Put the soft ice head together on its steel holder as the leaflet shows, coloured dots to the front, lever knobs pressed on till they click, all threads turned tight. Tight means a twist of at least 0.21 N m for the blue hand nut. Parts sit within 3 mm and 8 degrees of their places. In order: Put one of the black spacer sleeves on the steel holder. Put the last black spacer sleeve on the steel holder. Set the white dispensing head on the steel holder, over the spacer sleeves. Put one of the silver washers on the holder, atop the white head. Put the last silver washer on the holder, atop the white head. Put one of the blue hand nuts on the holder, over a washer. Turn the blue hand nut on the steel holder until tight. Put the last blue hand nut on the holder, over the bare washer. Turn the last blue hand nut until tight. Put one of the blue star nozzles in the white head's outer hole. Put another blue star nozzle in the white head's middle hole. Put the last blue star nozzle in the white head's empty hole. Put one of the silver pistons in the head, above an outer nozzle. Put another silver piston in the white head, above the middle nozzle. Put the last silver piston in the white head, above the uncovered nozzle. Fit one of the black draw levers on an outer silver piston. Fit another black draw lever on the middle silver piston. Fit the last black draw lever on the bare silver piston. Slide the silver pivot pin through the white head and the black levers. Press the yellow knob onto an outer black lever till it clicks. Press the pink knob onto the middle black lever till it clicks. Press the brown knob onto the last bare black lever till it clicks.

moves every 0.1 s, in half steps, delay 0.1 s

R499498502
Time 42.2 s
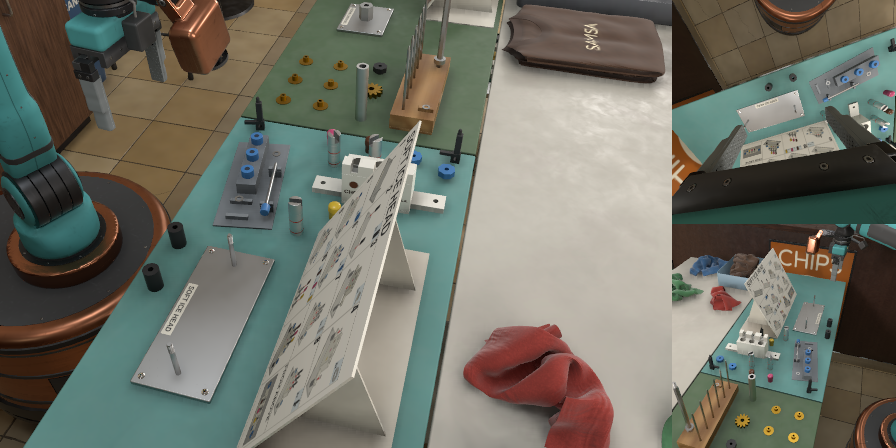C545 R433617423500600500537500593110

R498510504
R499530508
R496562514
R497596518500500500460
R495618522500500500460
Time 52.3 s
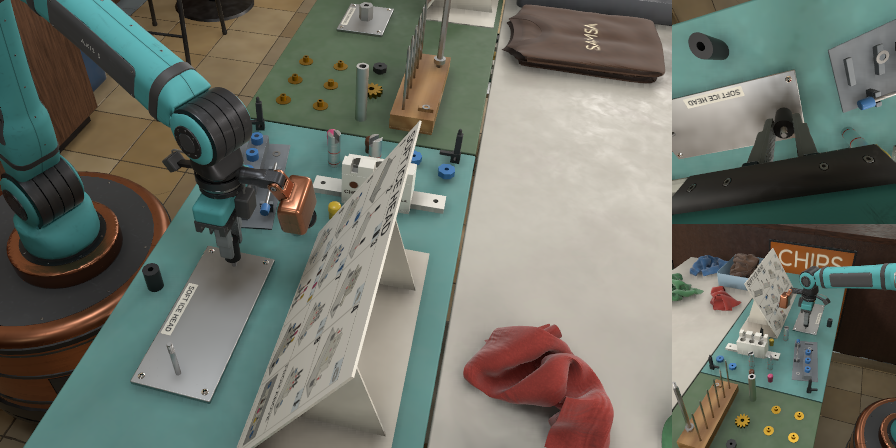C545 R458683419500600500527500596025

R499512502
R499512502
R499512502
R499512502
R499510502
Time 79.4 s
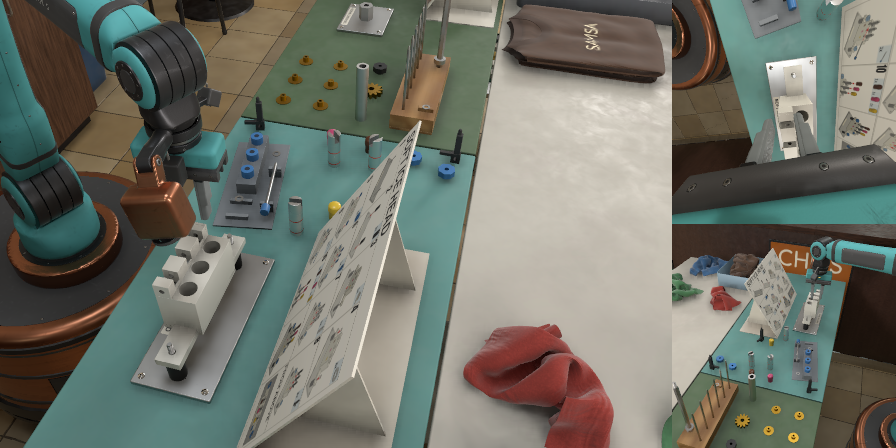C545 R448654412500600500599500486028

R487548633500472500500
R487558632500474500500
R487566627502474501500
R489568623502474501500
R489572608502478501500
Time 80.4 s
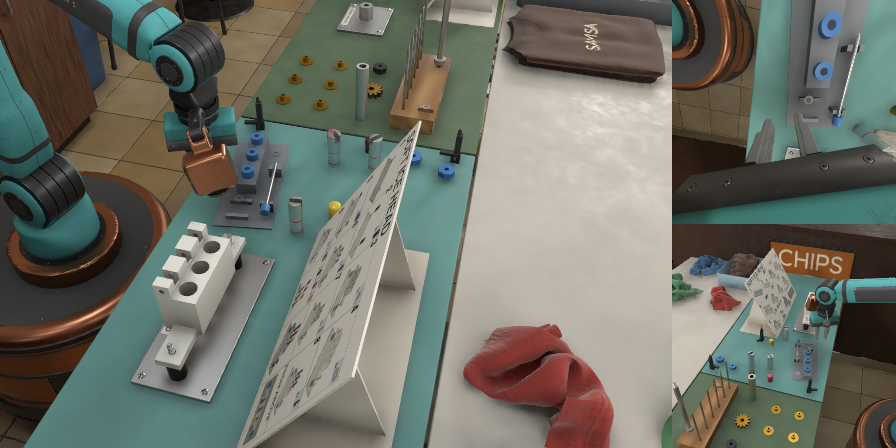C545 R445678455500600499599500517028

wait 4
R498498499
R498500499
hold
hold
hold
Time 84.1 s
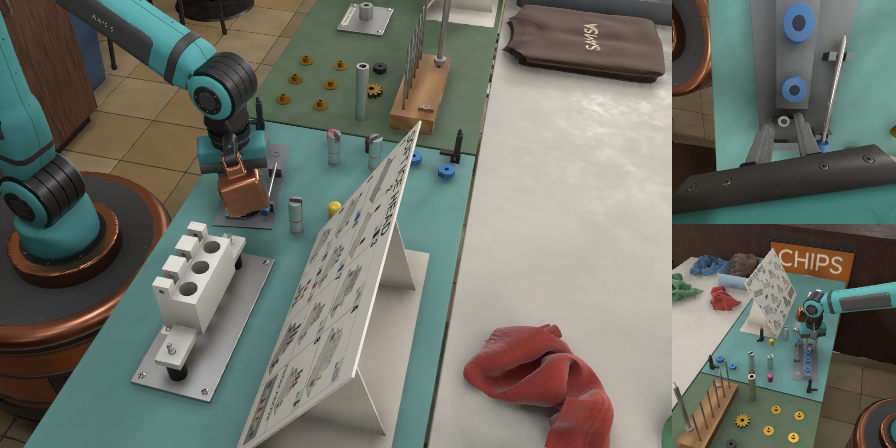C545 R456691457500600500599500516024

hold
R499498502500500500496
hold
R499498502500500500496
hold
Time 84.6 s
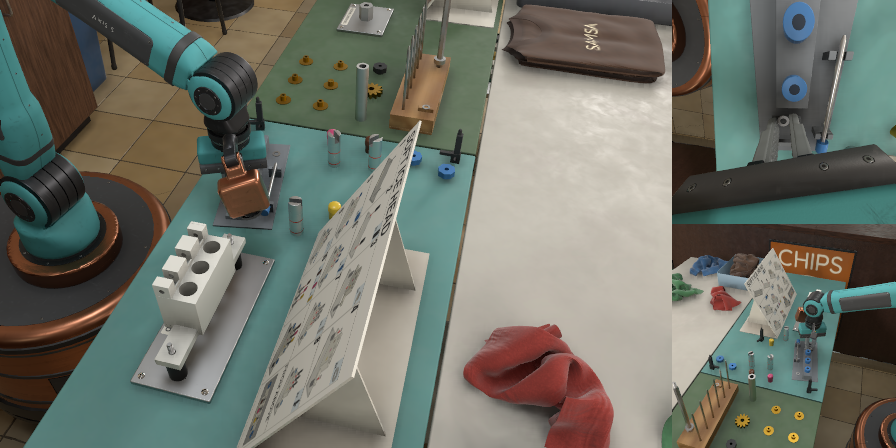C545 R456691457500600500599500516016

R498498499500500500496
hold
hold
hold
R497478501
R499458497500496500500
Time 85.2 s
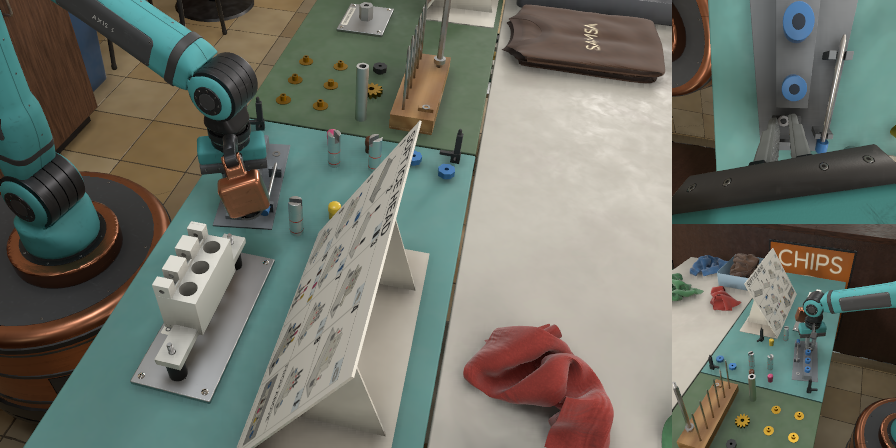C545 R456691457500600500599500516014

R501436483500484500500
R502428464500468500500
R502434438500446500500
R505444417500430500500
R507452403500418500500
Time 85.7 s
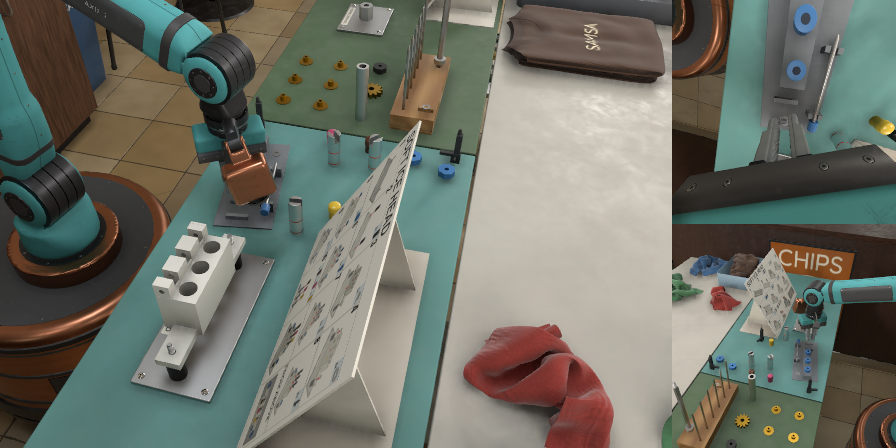C545 R456680452500600500595500532014

R506456398500414500500
R505458396498412499500
R504466399498412499500
R504482408498420499500
R504498424500434500500
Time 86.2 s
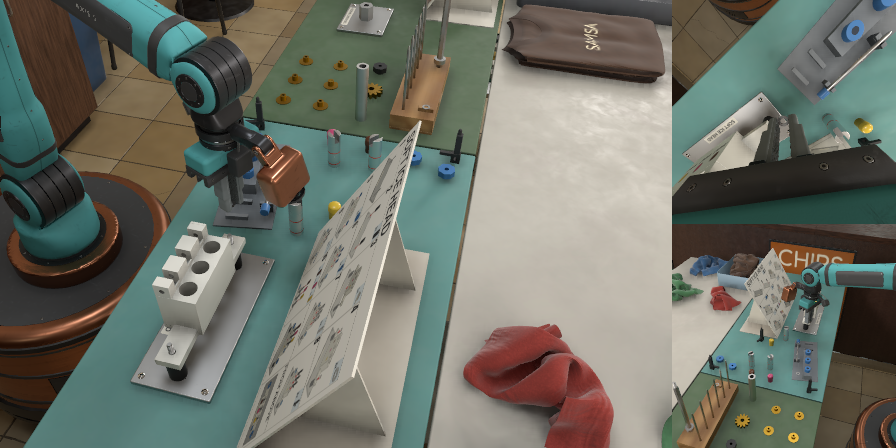C545 R458671430500600500558500581014

R503514447500454500500
R501520468500472500500
R500516485500486500500
R500506496498494499500
hold
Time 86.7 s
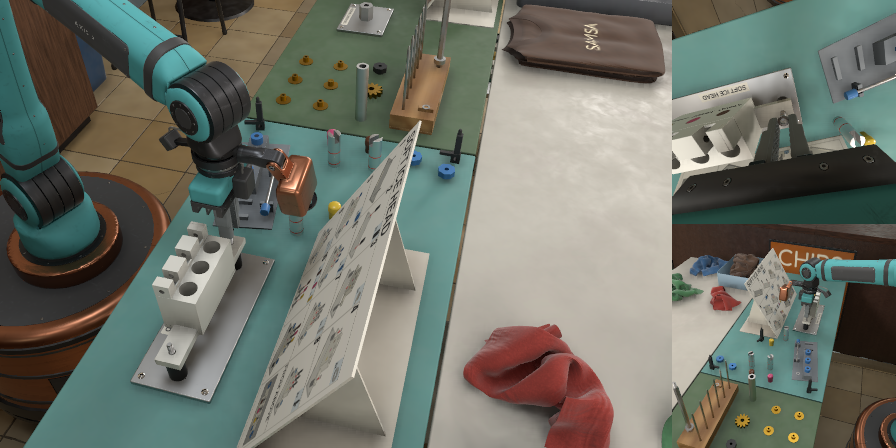C545 R458673419500600500528500596014

hold
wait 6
R498498504
R498500504
R498502504
R499504502
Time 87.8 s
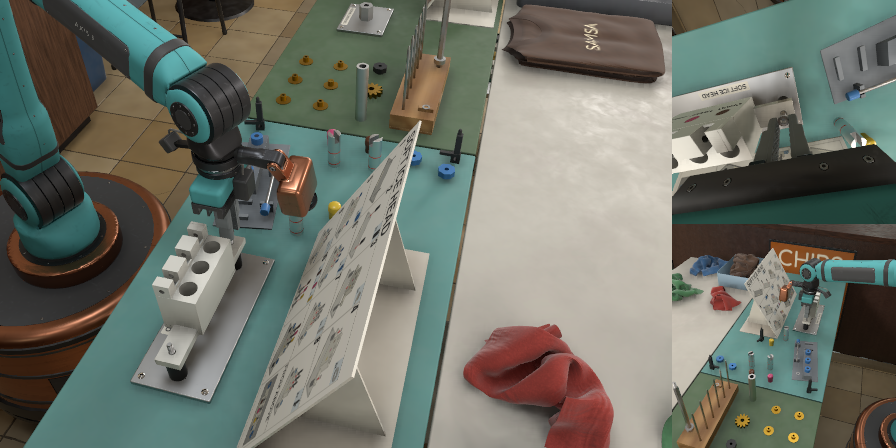C545 R458673419500600500527500596014

R499506502
R499506502
R497506501
R497506501
R499508502
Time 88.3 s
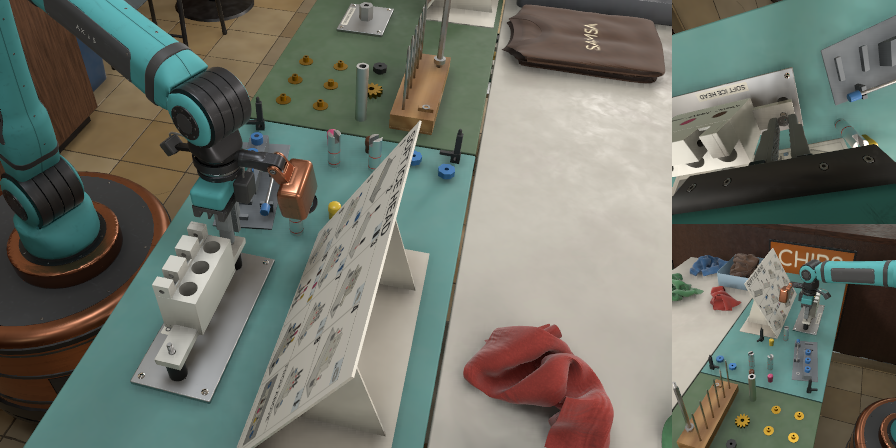C545 R458675419500600500527500596015

R499508502
R499508502
R499508502
R499508502
R499508502
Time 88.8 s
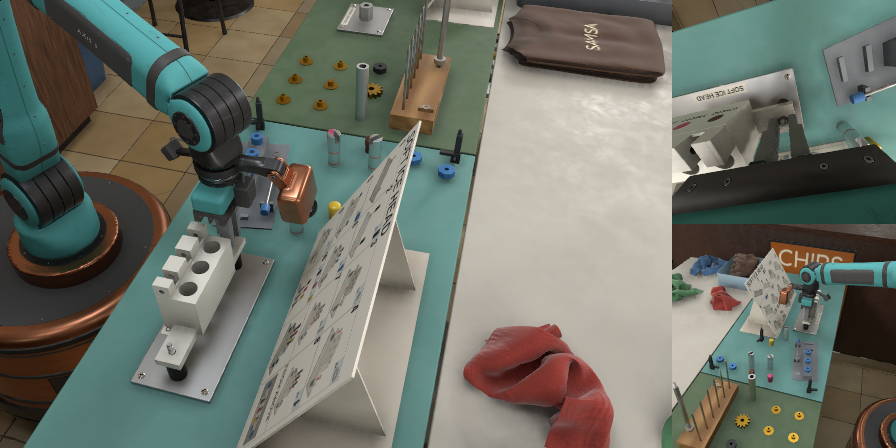C545 R458677419500600500527500596015

R499508502
R499508502
hold
hold
hold
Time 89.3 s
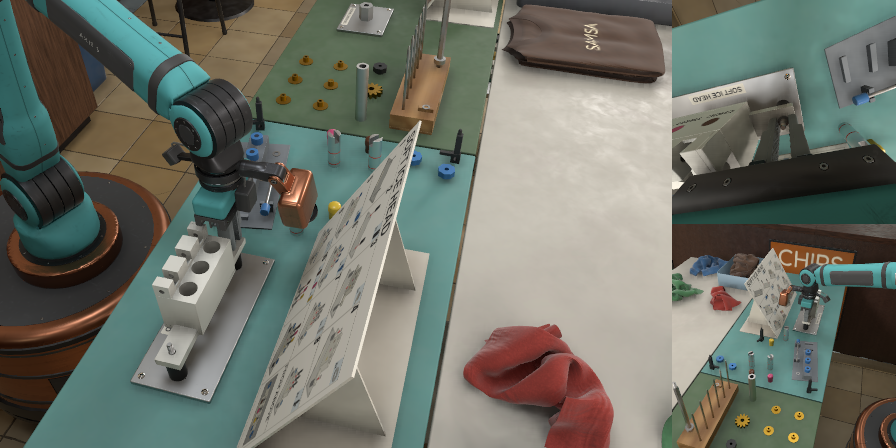C545 R458679419500600500527500596015

R497500501500500500510
hold
hold
hold
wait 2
R498480504
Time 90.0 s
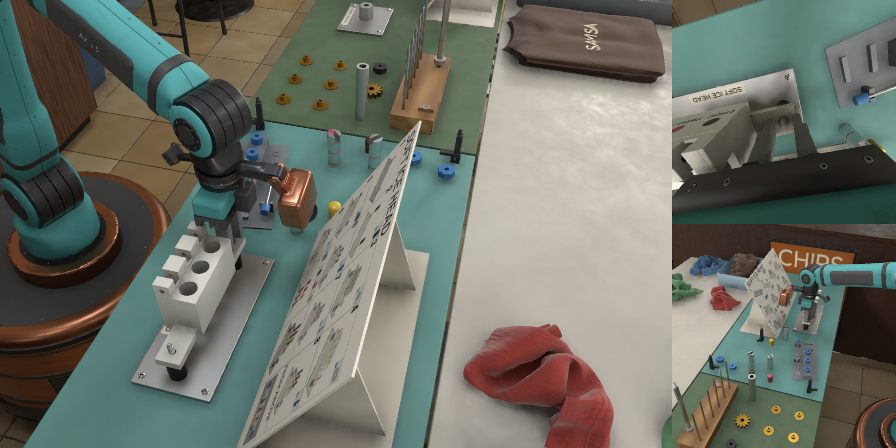C545 R458679419500600500527500596025

R501460509500498500500
R505442528500494500500
R510442552500486500504
R520462585500478500500
R527488611500472500500
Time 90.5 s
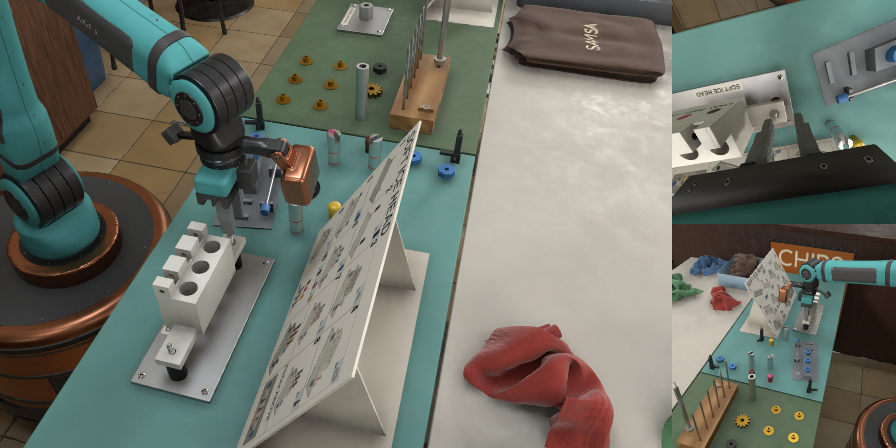C545 R460671424500600500523500597029

R530508628500468500500
R532516635500466500500
R532518635500464500500
R533520636502464501500
R533520636503466499500
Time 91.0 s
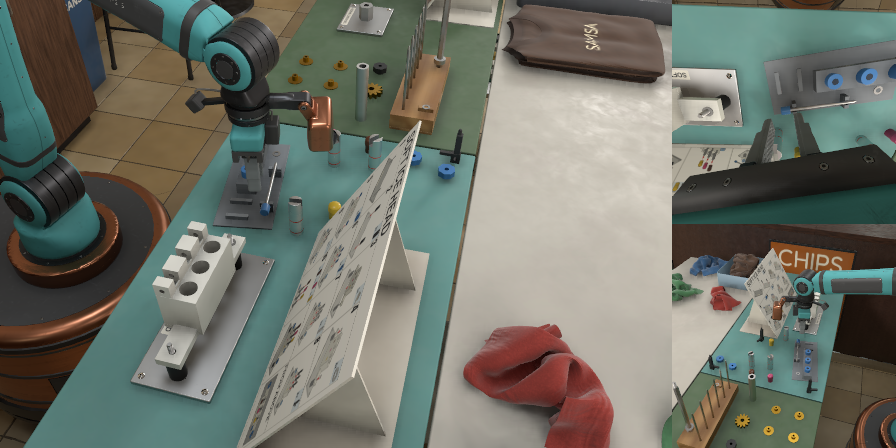C545 R467673450500600499499501600029

R532522635503466499500
R529520625503468499500
R525518609503472499500
R519512582503480499500
R513508556501486498500
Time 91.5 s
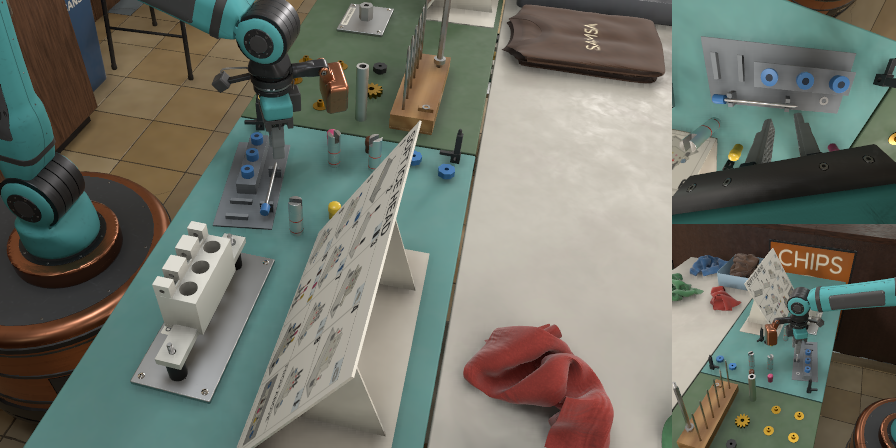C545 R474677476500600500476500597029

R506504531
hold
hold
R498498499502500501500
hold
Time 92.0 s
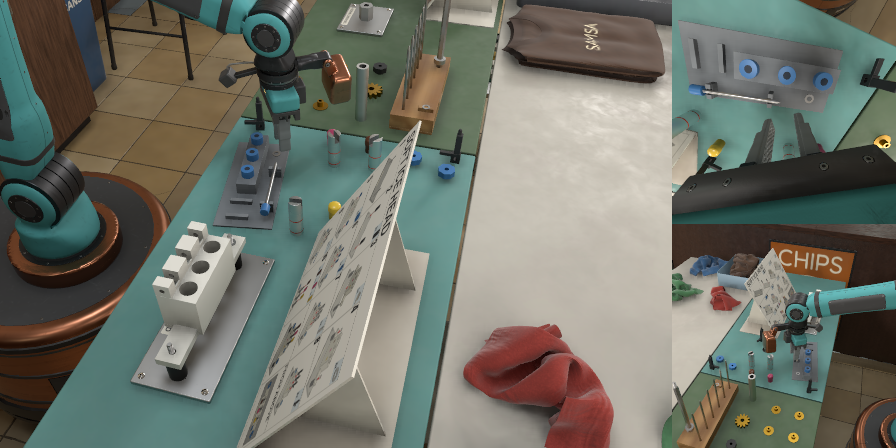C545 R475678482500600500471500596029

hold
hold
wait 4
R492506514
R487516531
R481528550
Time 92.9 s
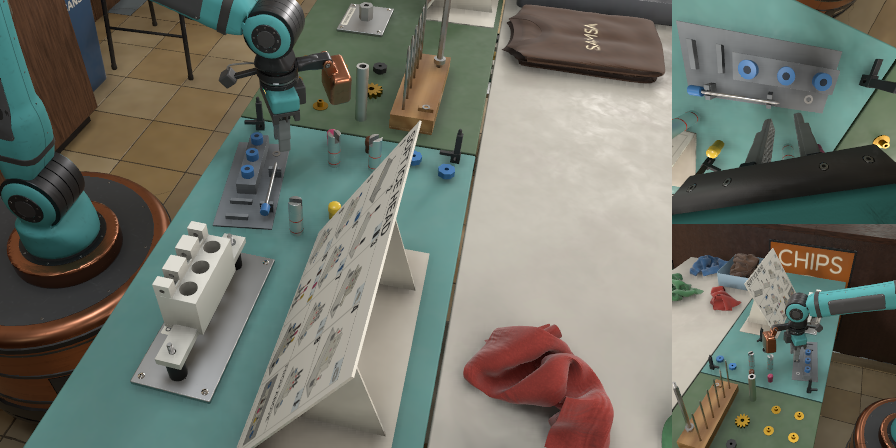C545 R475679483500600500471500596029

R479540559
R481548549
R487552531
R492544514
R496532505
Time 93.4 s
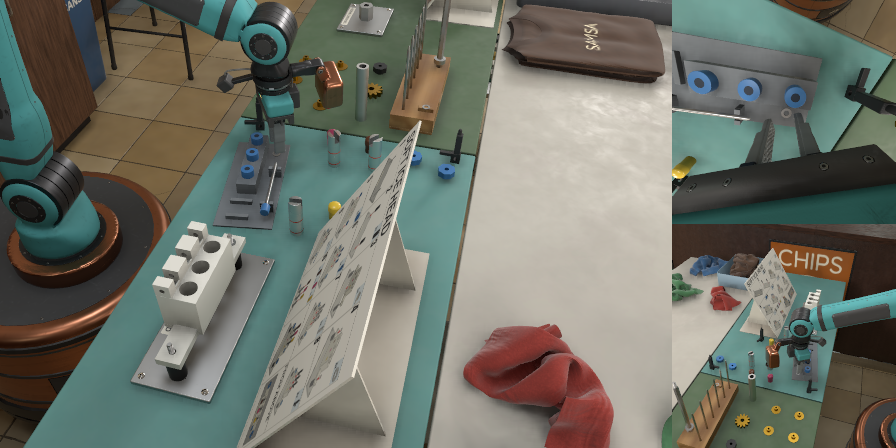C545 R471689492500600500471500596029

R497518501
hold
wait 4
R498500499
R498502499
R497504501
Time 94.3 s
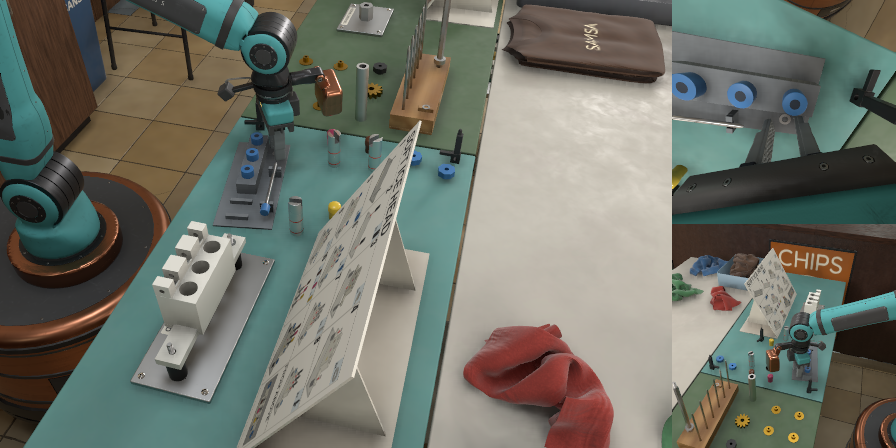C545 R471692492500600500471500596029

R499504502
R499504502
R498504499
R498504499
R498498499
hold
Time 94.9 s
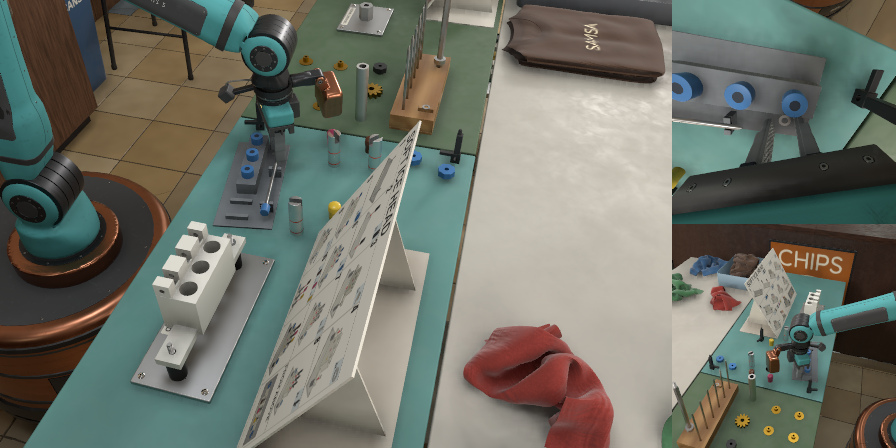C545 R471693493500600500471500596028

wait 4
R498498499500500500496
hold
R498498499500500500496
hold
R497498501500500500496
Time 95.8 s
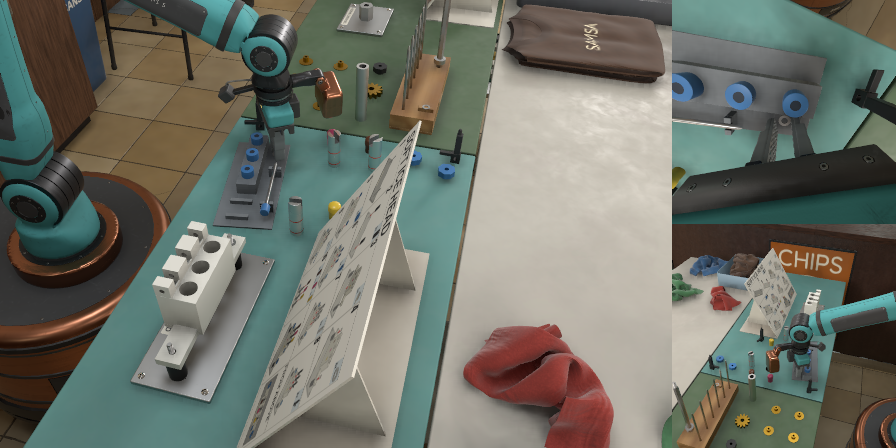C545 R471693492500600500471500596020

hold
R497498501500500500496
hold
R498498499500500500496
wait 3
R498476499
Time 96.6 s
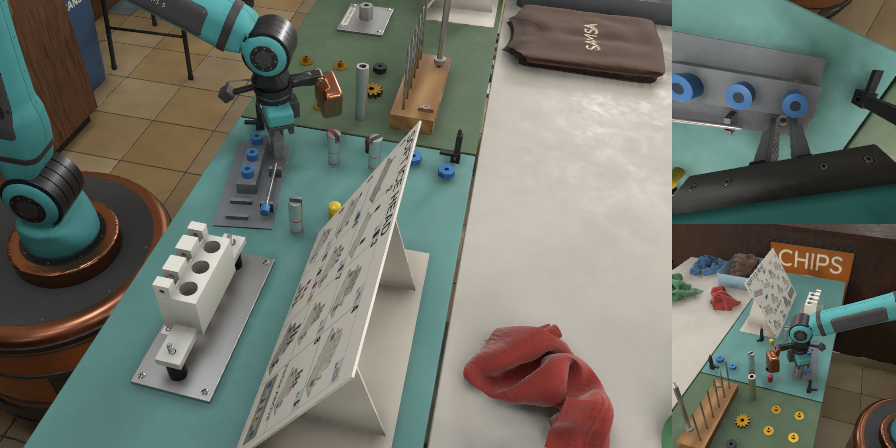C545 R471693492500600500471500596014

R499452497
R496420485498502499500
R491406466500504500500
R483410432500508500500
R477426401500512500500
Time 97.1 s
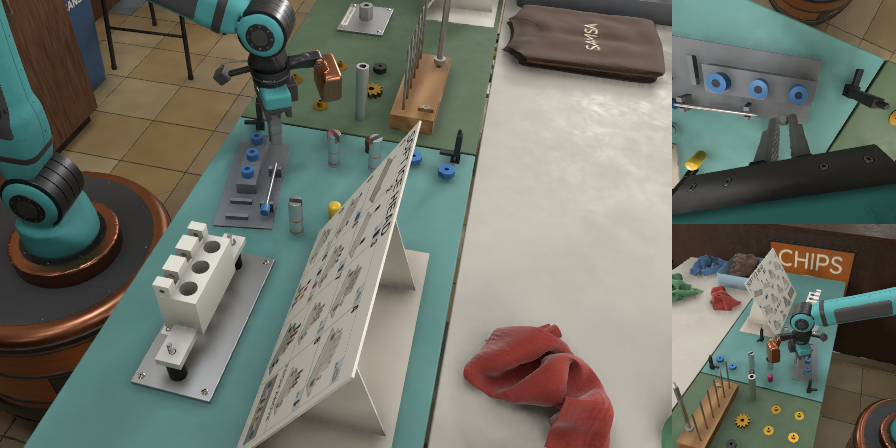C545 R471681489500600500472500596014

R474444378500516500500
R471450368498518499500
R470454366498518499500
R470454366497518501500
R470456366497518501500
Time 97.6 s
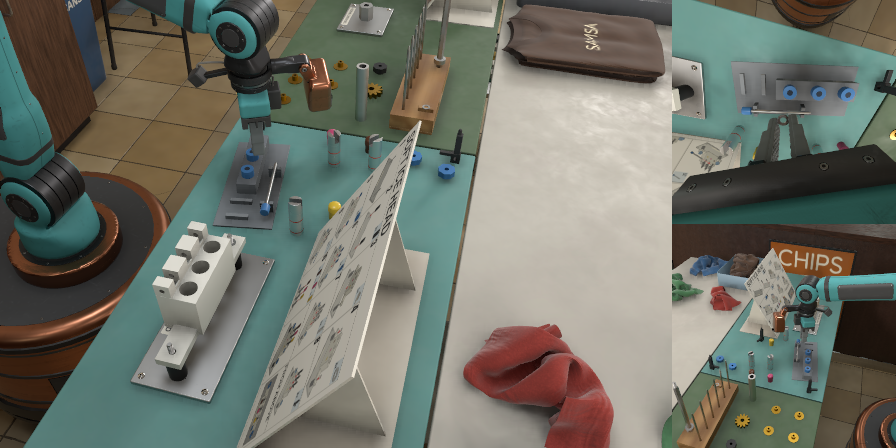C545 R465669464501600501484499599014

R470456366497518501500
R470456366497518501500
R470454366497518501500
R470456366499516502500
R470458366499516502500
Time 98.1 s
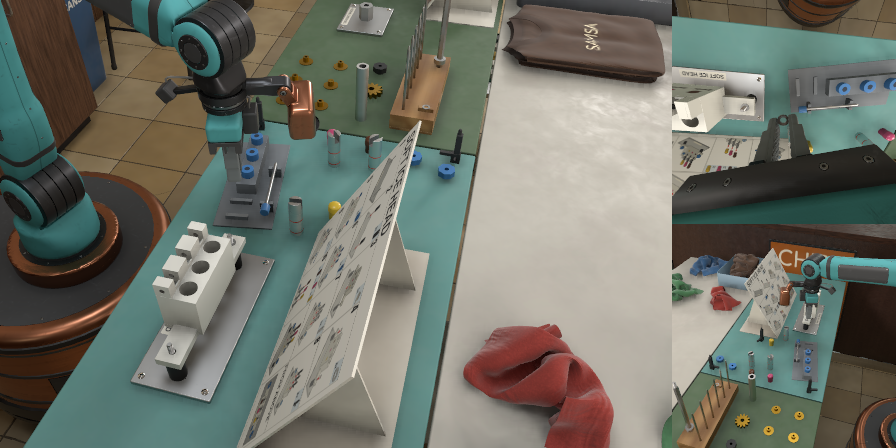C545 R459660435500600500497500600014

R471466364500518500500
R469472363498518499500
R470484361497518501500
R470492361497518501500
R471498359497518501500
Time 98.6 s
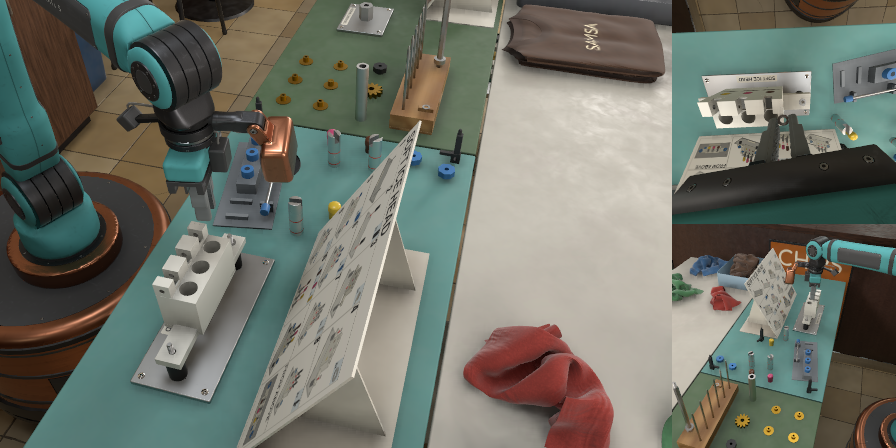C545 R452654406500600501510499600014

R471500359497518501500
R470500361497518501500
R471508368499518502500
R475530389500514500500
R481558418498512499500
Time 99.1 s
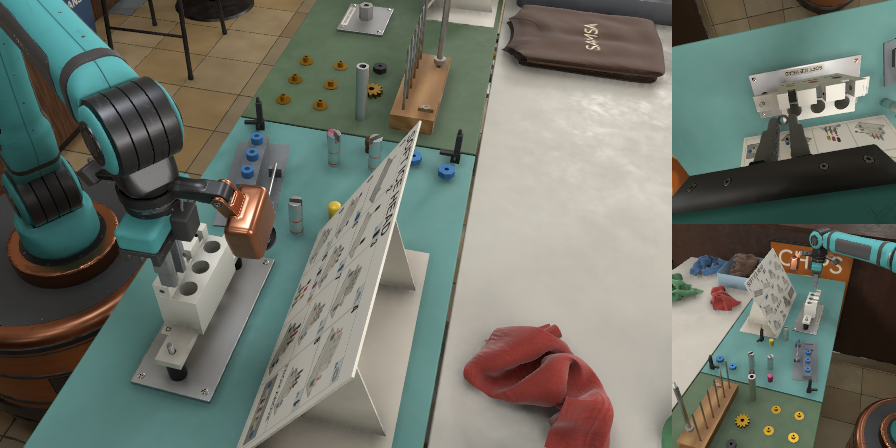C545 R446654377500600501523499597014

R489580450
R493590475497504501500
R498576490
R497556497
R498528499
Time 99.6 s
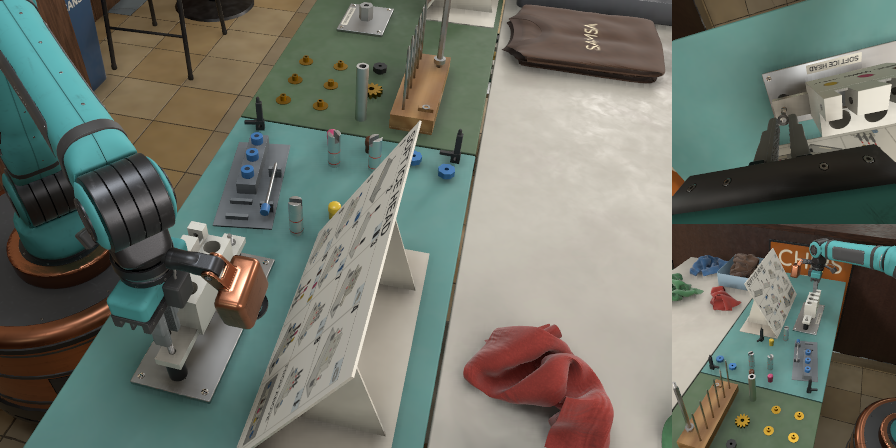C545 R444671368500600500527500596014

hold
R499500502
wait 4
R500496504
hold
hold
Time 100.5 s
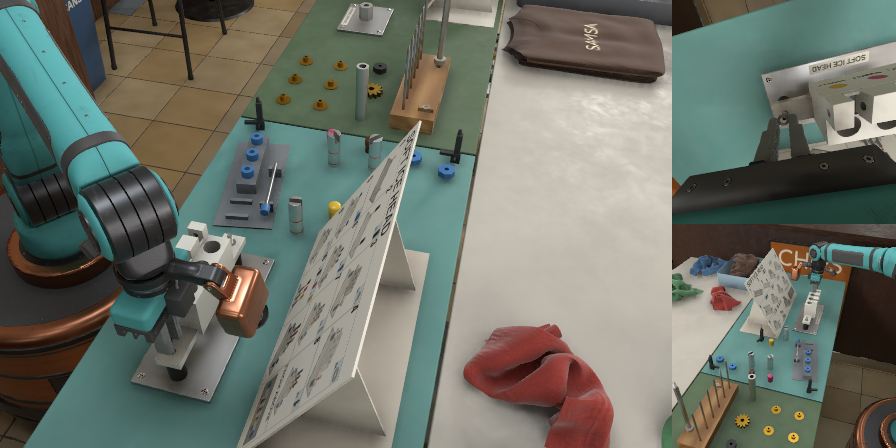C545 R444673368500600500527500596014

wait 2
R499498502
R499500502
R499504502
R498506504
R498506504
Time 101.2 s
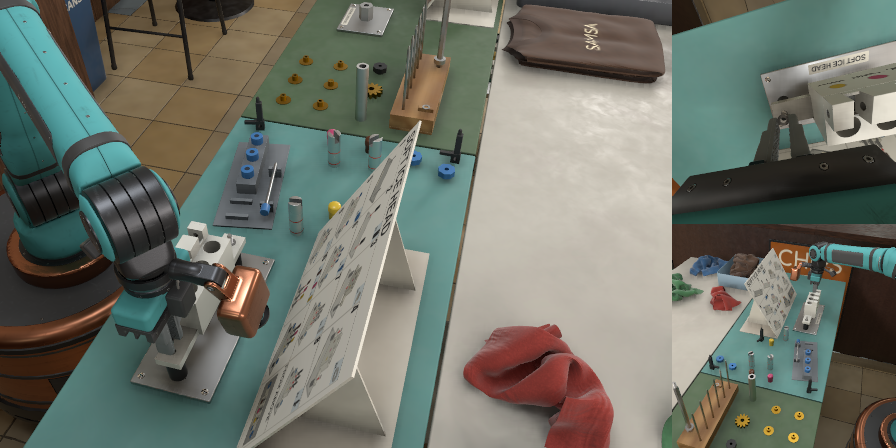C545 R444674368500600500527500596014

R498504504
R499504502
R499504502
R499508502
R499510502
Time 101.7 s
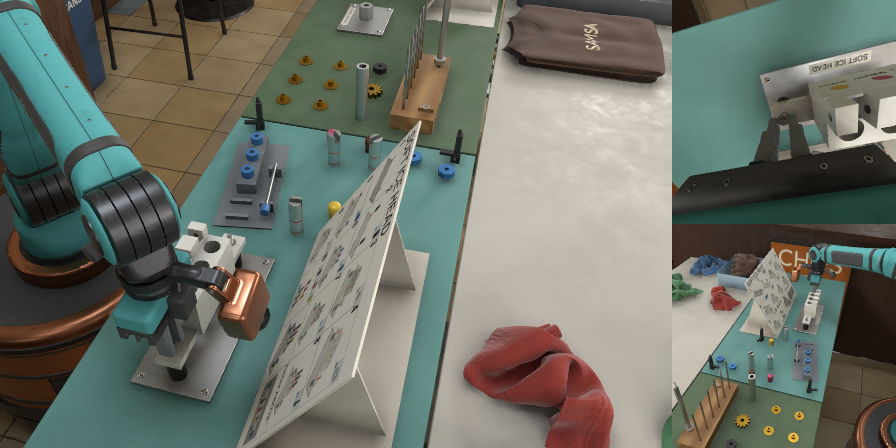C545 R444675368500600500527500596014

R499508502
R499508502
R498508504
R498508504
R499506502
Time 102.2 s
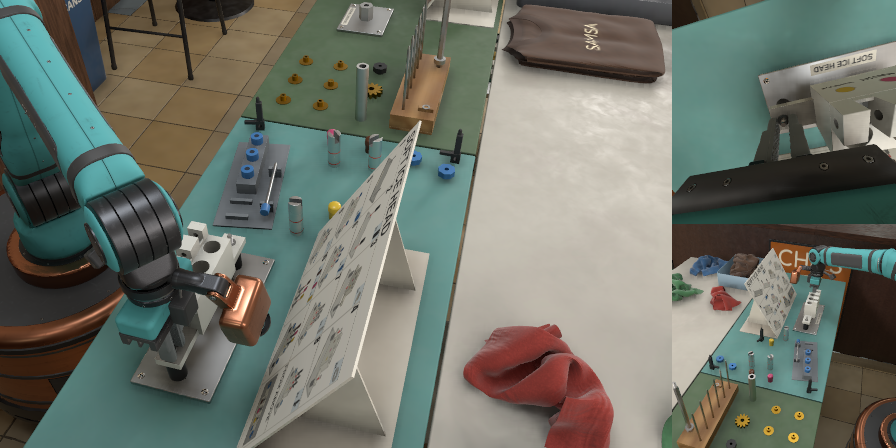C545 R444678368500600500527500596014

R499506502
hold
hold
R498500504500500500510
hold
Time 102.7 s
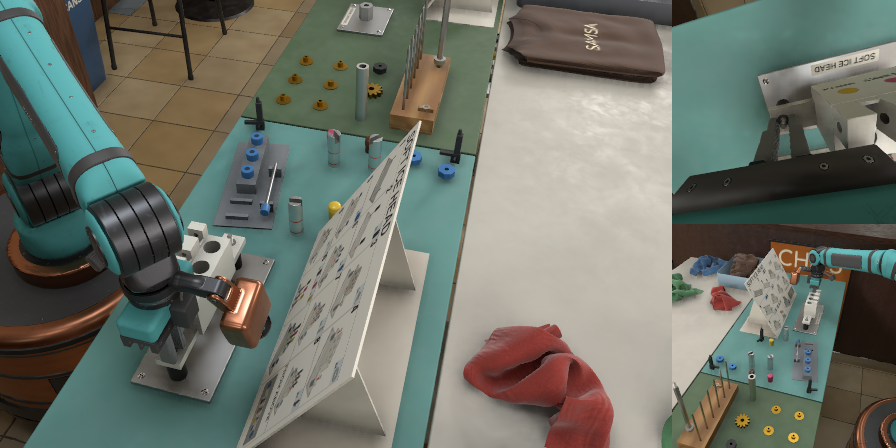C545 R444679368500600500527500596014

hold
hold
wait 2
R499480502
R499456502
R499416502
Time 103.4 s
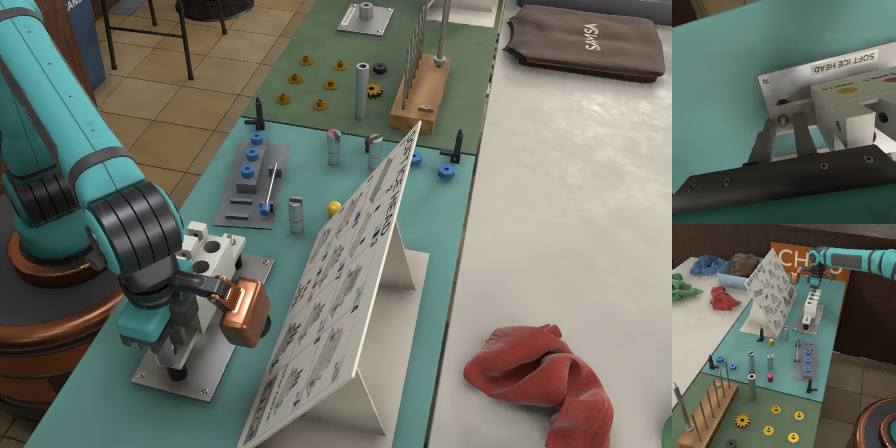C545 R444678368500600500527500596024

R500388504500500500522
R505380513500498500500
R517388527500496500500
R536414552500490500500
R557438576500484500500
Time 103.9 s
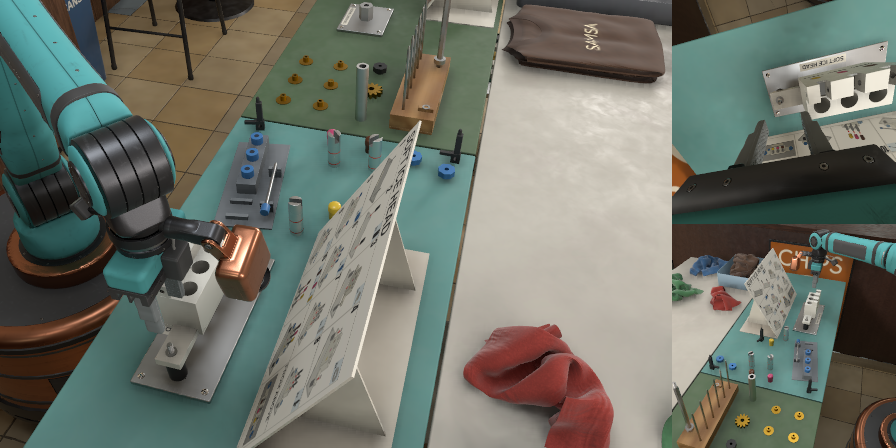C545 R446657370500600500526500597046

R572456596500478500500
R577466605500476500500
R580468608500476500500
R579470610501478498500
R581468611501478498500
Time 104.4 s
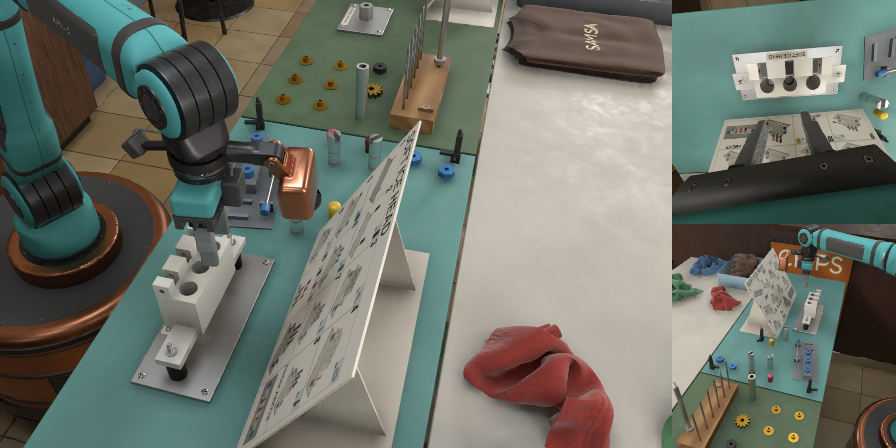C545 R462648390500600500510501599046

R581468611501478498500
R581468611500476500500
R581470611500476500500
R581472611503476499500
R581478611503476499500
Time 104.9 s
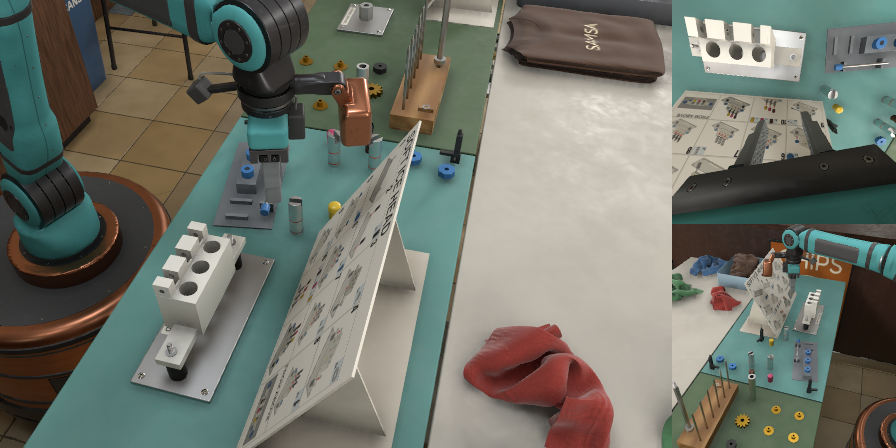C545 R479642413500600499493501600046

R582486609501476498500
R581500611500476500500
R580520608500478500500
R577538605503478499500
R575552599503478499500
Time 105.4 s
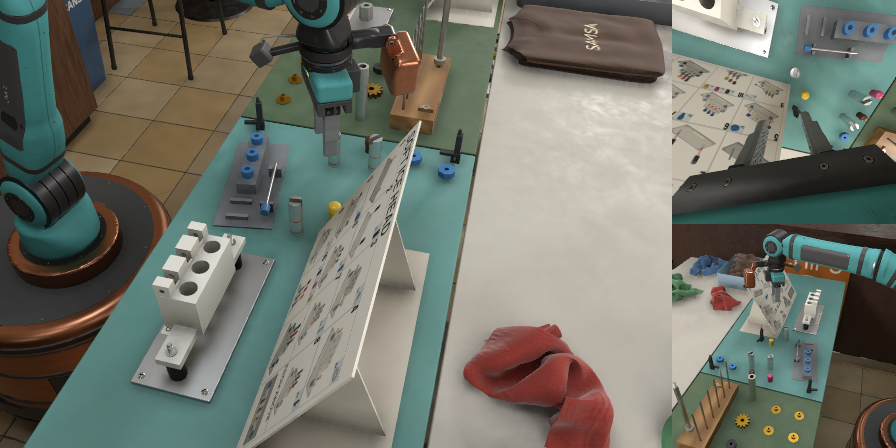C545 R497642435499600499476501597046

R573558599501478498500
R573562599501480498500
R573564599501480498500
R571564598500480500500
R571562598500478500500
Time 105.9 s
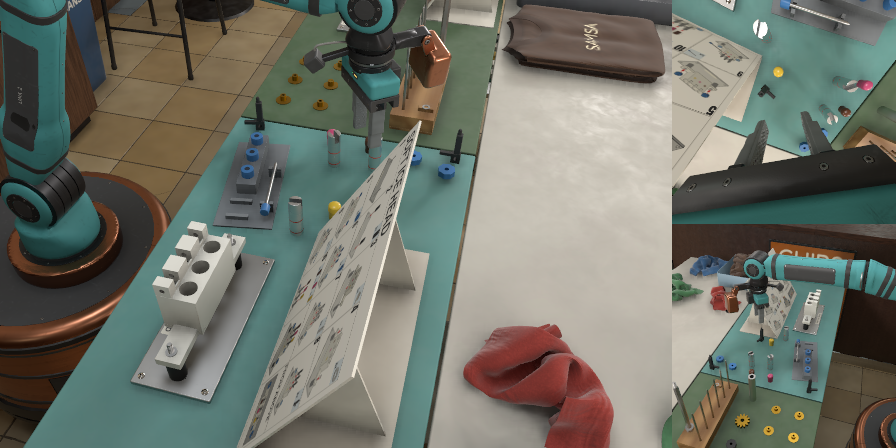C545 R514655456500600500461500592046

R571562598501478498500
R572564596503478499500
R569568593503480499500
R565574587501482498500
R555576576501484498500
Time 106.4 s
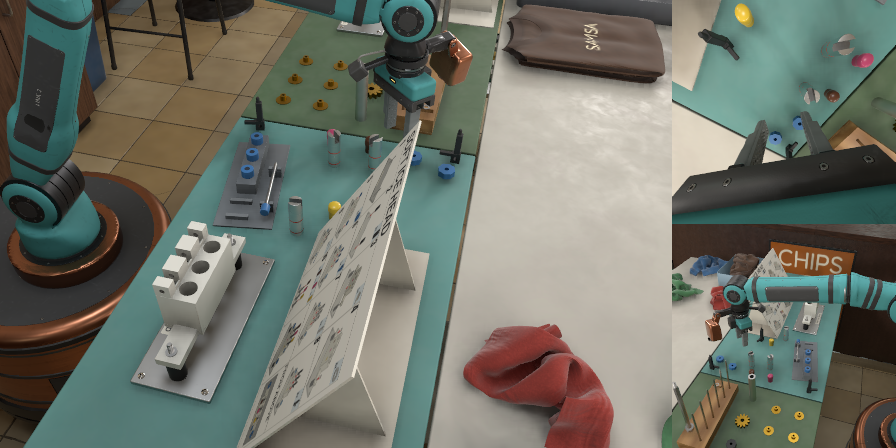C545 R529669476500600500447500585046

R544572560501486498500
R528558540
R519540528500494500500
R507518514
hold
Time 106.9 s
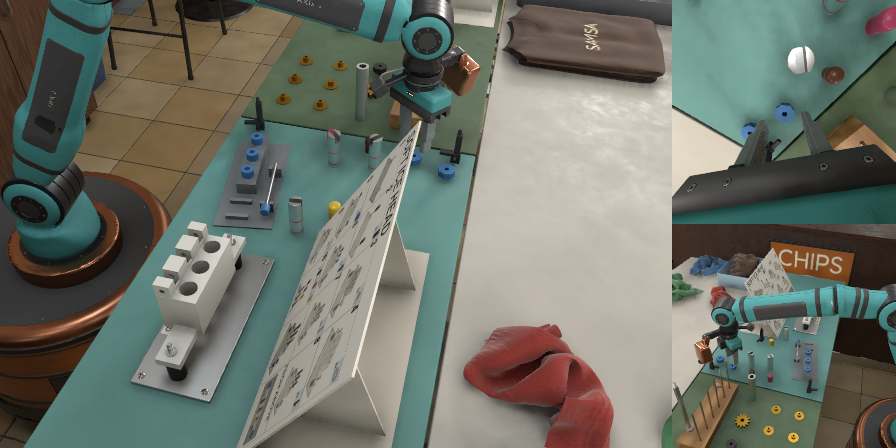C545 R537682487500600500441500580046

R500500500
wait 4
R495496496
hold
hold
hold
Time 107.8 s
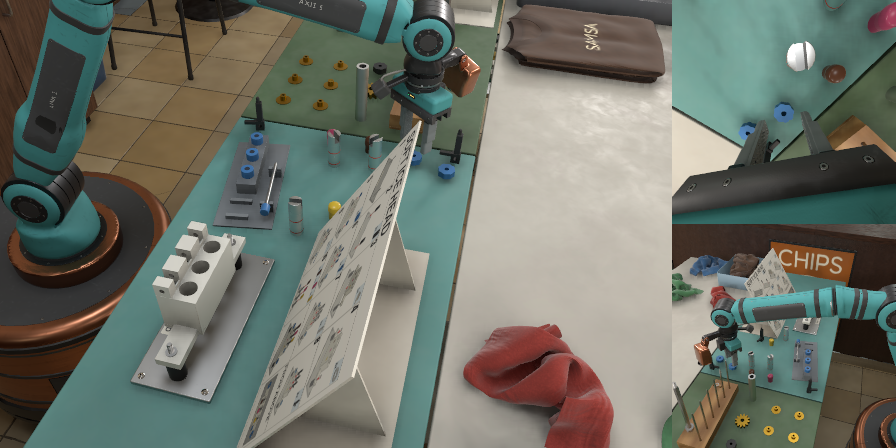C545 R538683487500600500440500580046

R498498499
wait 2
R498512499
R497528497500498500500
R497542497
R497546497
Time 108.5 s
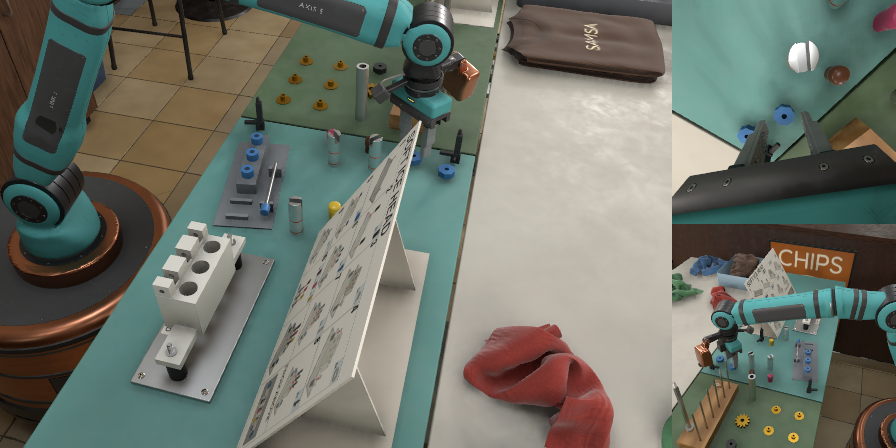C545 R538686487500600500440500580046

R498536499
R498526499
R498512499501500498500
hold
hold
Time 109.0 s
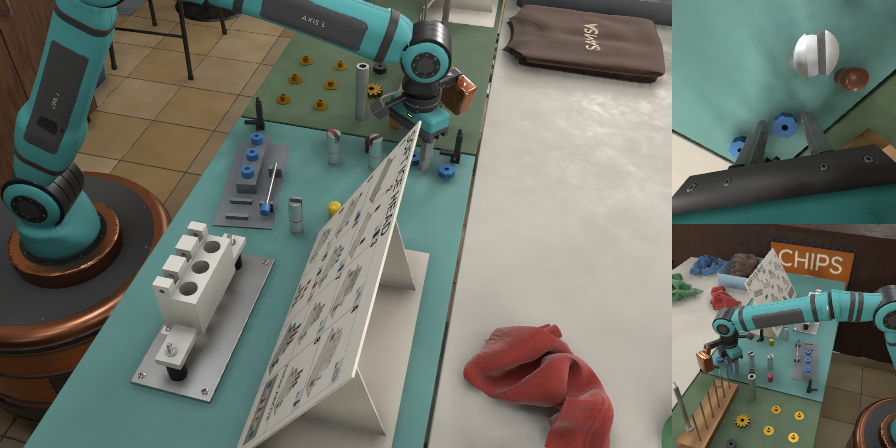C545 R538693486500600500440500580046

hold
R498498499500500500460
R498498499500500500460
R498498499500500500466
hold
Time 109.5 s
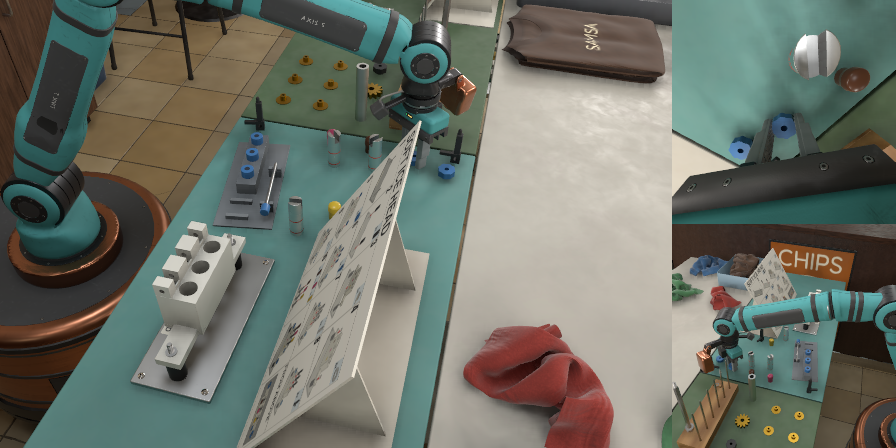C545 R538693486500600500440500580029

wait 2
R496476498
R496452498
R492416494500496500500
R485390489500492500500
R473376477500486500500
R461374468500480500500
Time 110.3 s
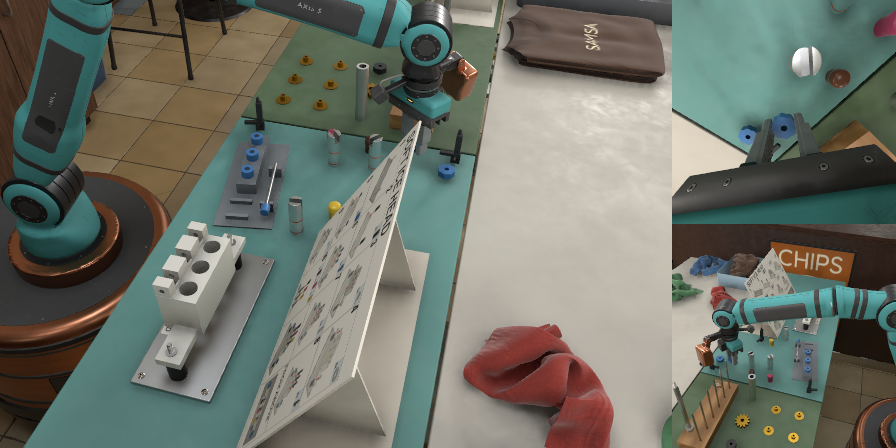C545 R537682486500600500438500578029

R449388457500474500500
R436412447502468501500
R422446432502460501500
R410476420500452500500
R400498414499446502500
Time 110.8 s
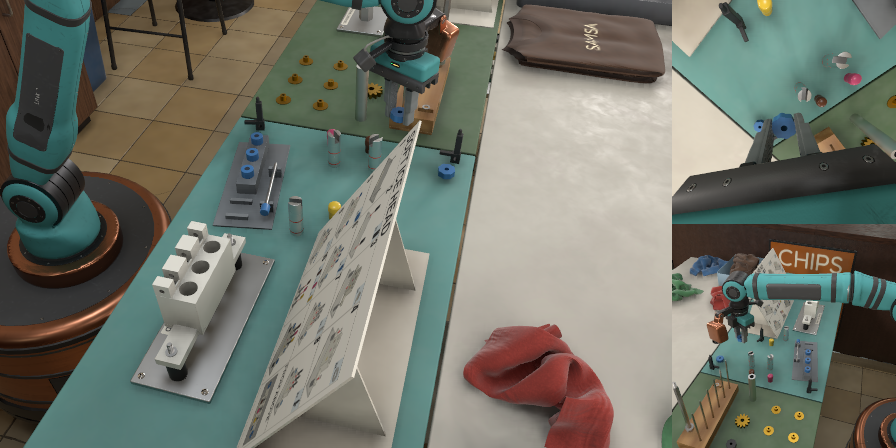C545 R526661477500600501424500564029

R396508412499444502500
R395510410499444502500
R395510410500444500500
R395510410498444499500
R395510410498444499500
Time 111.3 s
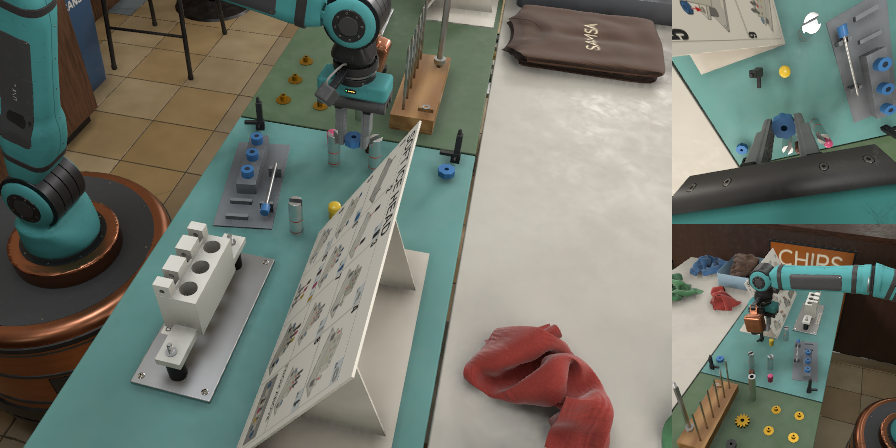C545 R505662458500600501404500529029

R395510410497444501500
R394512411499444502500
R394512411499444502500
R394512411499444502500
R395510410497446501500
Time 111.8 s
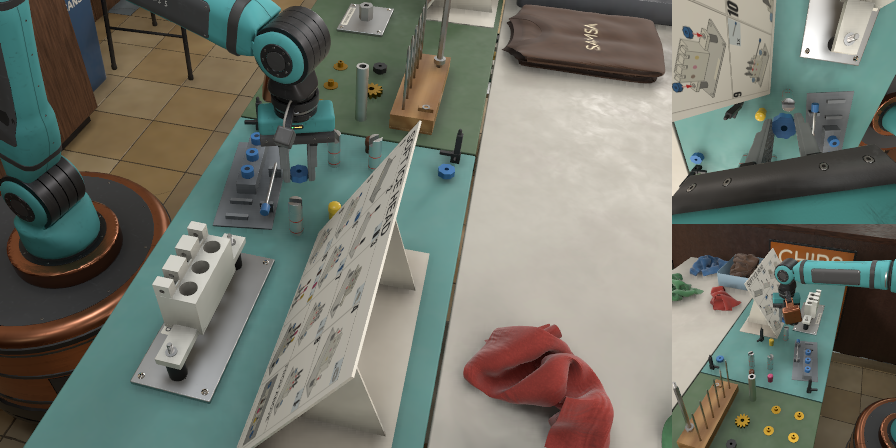C545 R482665440500600501401500487029

R399512411497446501500
R407516421499452502500
R423522435499458502500
R445526455499472502500
R466524473497482501500
